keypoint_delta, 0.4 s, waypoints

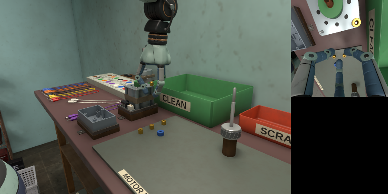R 15 191 638, -12 99 1, 98 12 -14, 26, tips 0 -21 147, 18 11 147, -19 10 146. Base. Camera 300, -1 31 95, 100 5 0

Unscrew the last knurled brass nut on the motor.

R513477540500495538464497466t500500500i500500500m499501500
